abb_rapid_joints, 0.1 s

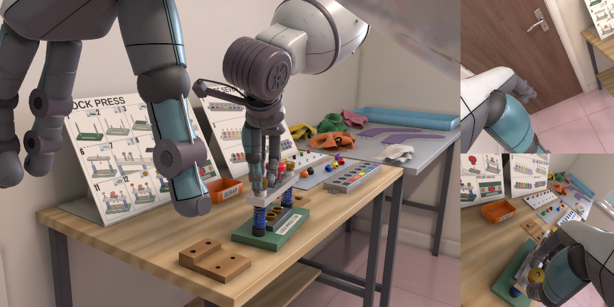R joints 159 21 -123 105 100 -99 154, 710 -101 137, 0 -1 -100, 13 -99 1, 23, tips 22 37 153, 34 82 155, 8 78 154. L joints 132 85 -63 123 86 -88 37, 598 429 306, 0 0 -100, -100 0 0, 119, tips 22 14 152, 30 -130 154, 6 -130 154. Torso joints 267. Base. Camera 395 625 387, 45 -86 -24, -88 -47 2
T_ROB_R: MoveAbsJ [159.4,21.3,-122.8,104.9,99.6,-99.5,153.7], vmax, fine, tool0;
T_ROB_R: g_MoveTo 22.8;
T_ROB_R: Set_thumb [22.4,36.7,152.9];
T_ROB_R: Set_index [33.9,81.6,154.9];
T_ROB_R: Set_middle [8.4,78.1,154.3];
T_ROB_L: MoveAbsJ [132.5,85.1,-62.9,122.5,85.7,-88.0,36.9], vmax, fine, tool0;
T_ROB_L: g_MoveTo 119.0;
T_ROB_L: Set_thumb [21.5,13.6,151.9];
T_ROB_L: Set_index [29.9,-129.6,153.6];
T_ROB_L: Set_middle [5.8,-130.2,154.5];
Set_torso [267.4];
Set_base [0.0,0.0,0.0];

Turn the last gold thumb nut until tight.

T_ROB_R: MoveAbsJ [156.9,29.0,-117.2,114.3,82.1,-94.7,132.9], vmax, fine, tool0;
T_ROB_R: g_MoveTo 29.3;
T_ROB_R: Set_thumb [22.4,32.7,152.9];
T_ROB_R: Set_index [33.9,84.6,154.9];
T_ROB_R: Set_middle [8.4,82.1,154.3];
T_ROB_L: MoveAbsJ [132.4,85.1,-62.9,122.5,85.6,-88.0,36.9], vmax, fine, tool0;
Set_base [-0.1,0.1,0.0];
